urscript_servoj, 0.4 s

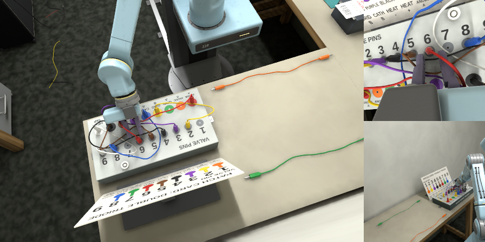R joints 47 39 0 97 58 36 -110, 549 -397 106, 65 -1 -76, -3 -100 -1, 23. Torso joints 453. Camera 871 -313 780, -42 7 -91, 30 95 -7
servoj([0.8228, 0.6754, -0.0063, 1.6954, 1.0056, 0.6309, -1.9257])
rq_move(172)
set_torso([0.453])

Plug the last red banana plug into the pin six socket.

servoj([0.7701, 0.4923, -0.1296, 1.6671, 0.6193, 0.8473, -1.7784])
